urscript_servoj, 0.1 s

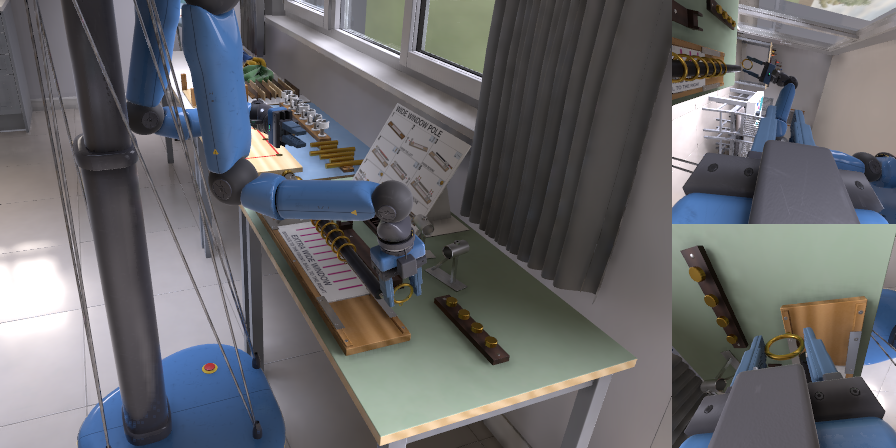R joints 43 -2 102 12 -93 49, 385 -438 127, 23 6 -97, -97 1 -23, 50. L joints 13 -22 111 90 -91 -1, 334 44 294, 20 -98 0, 0 0 100, 22. Torso joints 763. Base. Camera -132 -1263 781, 36 81 -46, 92 -38 4
servoj([0.7486, -0.0272, 1.7776, 0.2011, -1.6189, 0.8519]) # right
rq_move(119) # right
servoj([0.2202, -0.3906, 1.9411, 1.5711, -1.5850, -0.0223]) # left
rq_move(197) # left
set_torso([0.763])
set_base([0.000, 0.000, 0.0000])

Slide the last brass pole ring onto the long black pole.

servoj([0.7441, -0.0854, 1.7719, 0.1656, -1.5465, 0.8334]) # right
rq_move(135) # right
servoj([0.2183, -0.3894, 1.9399, 1.5707, -1.5830, -0.0219]) # left
set_base([0.000, 0.000, 0.0003])
